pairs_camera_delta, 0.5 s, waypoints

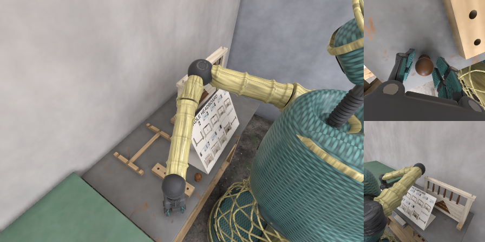R -33 386 858, -2 67 74, 98 -13 14, 53. Base. Camera 919, 2 -68 -74

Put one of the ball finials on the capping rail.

position x=+0 y=+0 z=+0 rotation rx=-0.1 ry=-0.1 rz=+0.1 grip=-38 | base forward=+0 left=+0 turn_left=+0.0
